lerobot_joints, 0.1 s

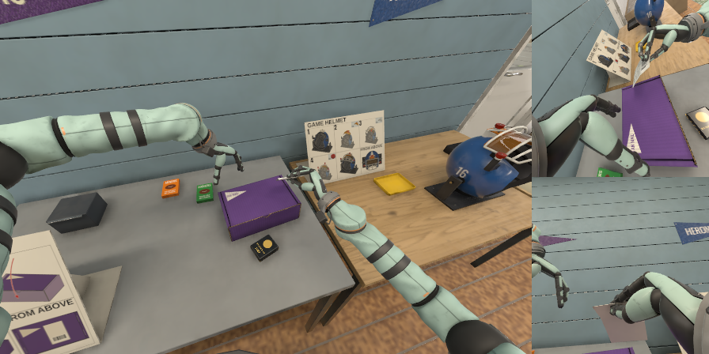R joints 39 26 -36 91 -58 0 144, 581 14 205, 31 91 -28, 76 -7 64, 0, tips 13 36 104, 18 42 106, 3 50 103. L joints 92 69 -83 96 114 -61 35, 551 197 223, -20 -4 -98, -86 49 15, 81, tips 13 10 103, 18 -88 105, 3 -89 106. Torso joints 246. Base. Head 9 35. Camera 145 14 599, 73 13 -67, 16 -99 -2
{"right_j1.pos": 38.7, "right_j2.pos": 25.8, "right_j3.pos": -36.0, "right_j4.pos": 90.6, "right_j5.pos": -58.0, "right_j6.pos": -0.2, "right_j7.pos": 143.7, "right_grip.pos": 0, "right_thumb_x.pos": 12.5, "right_thumb_y.pos": 36.2, "right_thumb_z.pos": 103.7, "right_index_x.pos": 17.8, "right_index_y.pos": 42.5, "right_index_z.pos": 105.5, "right_middle_x.pos": 3.2, "right_middle_y.pos": 49.6, "right_middle_z.pos": 102.8, "left_j1.pos": 92.2, "left_j2.pos": 69.4, "left_j3.pos": -83.1, "left_j4.pos": 95.7, "left_j5.pos": 114.4, "left_j6.pos": -61.1, "left_j7.pos": 35.3, "left_grip.pos": 100, "left_thumb_x.pos": 12.8, "left_thumb_y.pos": 10.5, "left_thumb_z.pos": 103.2, "left_index_x.pos": 17.8, "left_index_y.pos": -88.1, "left_index_z.pos": 104.6, "left_middle_x.pos": 3.0, "left_middle_y.pos": -89.4, "left_middle_z.pos": 105.6, "t1.pos": 246.2, "forward.pos": 0.0, "left.pos": 0.0, "turn_left.pos": 0.0, "pan.pos": 9.1, "tilt.pos": 35.0}

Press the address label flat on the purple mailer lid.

{"right_j1.pos": 40.2, "right_j2.pos": 13.6, "right_j3.pos": -29.5, "right_j4.pos": 79.3, "right_j5.pos": -61.6, "right_j6.pos": 14.0, "right_j7.pos": 133.5, "right_grip.pos": 1, "right_thumb_x.pos": 18.3, "right_thumb_y.pos": 47.9, "right_thumb_z.pos": 99.2, "right_index_x.pos": 16.6, "right_index_y.pos": 32.0, "right_index_z.pos": 101.0, "right_middle_x.pos": 3.3, "right_middle_y.pos": 48.1, "right_middle_z.pos": 102.3, "left_j1.pos": 89.8, "left_j2.pos": 68.6, "left_j3.pos": -86.6, "left_j4.pos": 99.0, "left_j5.pos": 102.6, "left_j6.pos": -58.0, "left_j7.pos": 42.8, "left_grip.pos": 100, "left_thumb_x.pos": 12.5, "left_thumb_y.pos": 10.9, "left_thumb_z.pos": 102.9, "left_index_x.pos": 17.9, "left_index_y.pos": -89.5, "left_index_z.pos": 104.5, "left_middle_x.pos": 3.7, "left_middle_y.pos": -89.4, "left_middle_z.pos": 104.8, "t1.pos": 246.2, "forward.pos": 0.0, "left.pos": 0.0, "turn_left.pos": 0.0, "pan.pos": 9.1, "tilt.pos": 35.0}
